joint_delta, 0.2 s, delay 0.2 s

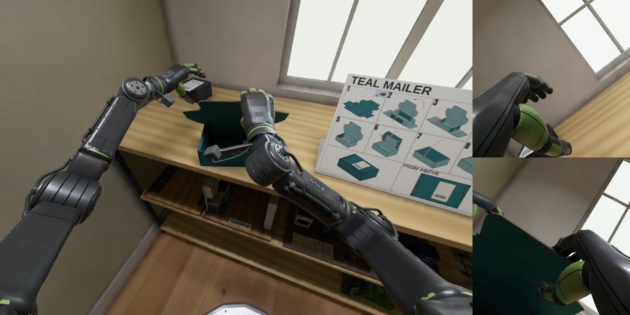R joints 47 18 -50 122 -24 -78 53, 556 -50 1057, 83 3 -55, 55 0 83, 34, tips 15 23 124, 21 73 125, 4 70 125, -13 70 121, -28 73 109. L joints 68 20 -36 56 84 -34 -38, 759 112 1035, 58 -44 -69, -54 43 -72, 84, tips 15 3 124, 21 -96 125, 4 -96 125, -13 -97 122, -27 -97 106. Torso joints 349. Base. Camera 106 -4 1321, 72 -3 -70, -4 -100 0

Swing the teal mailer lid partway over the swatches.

R561448545483611381424497t500504500i500501500m500501500r501498500l500493500 L491524496528471511545499t500500500i500500500m500500500r501499499l500500500 B500500500
